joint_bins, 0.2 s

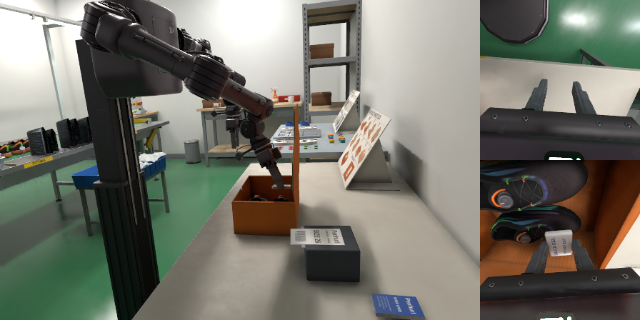R joints 62 5 -100 76 -70 -52 156, 477 10 894, 44 -16 -89, -1 98 -18, 39. L joints 63 98 -102 130 -57 -20 115, 238 372 956, -1 0 -100, 0 100 0, 40. Torso joints 884. Base. Camera 597 -986 1224, -24 94 -23, 97 23 -7

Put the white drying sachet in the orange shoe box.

125 122 115 111 151 134 115 83 128 128 128 128 129 128 127 93 128 128 128 128
